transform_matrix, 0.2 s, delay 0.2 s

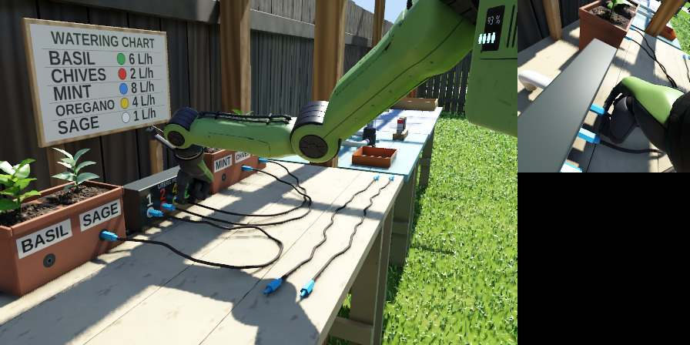R 535 -530 30, 28 8 -96, -42 -88 -20, 0, tips 15 38 105, 19 57 108, 7 45 63, -10 43 56. Base. Camera 343 396 370, 1 -96 -26, -100 -2 0
matrix: 0.864 -0.422 0.275 0.535 -0.459 -0.884 0.084 -0.530 0.208 -0.199 -0.958 0.030; gripper: 0.000; thumb: 0.015 0.038 0.105; index: 0.019 0.057 0.108; middle: 0.007 0.045 0.063; ring: -0.010 0.043 0.056
base: 0.000 0.000 0.000

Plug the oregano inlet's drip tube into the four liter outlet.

matrix: 0.865 -0.424 0.269 0.536 -0.459 -0.885 0.082 -0.530 0.203 -0.194 -0.960 0.031; gripper: 0.001; thumb: 0.017 0.033 0.107; index: 0.018 0.061 0.107; middle: 0.007 0.044 0.069; ring: -0.010 0.041 0.062
base: 0.000 0.000 0.001
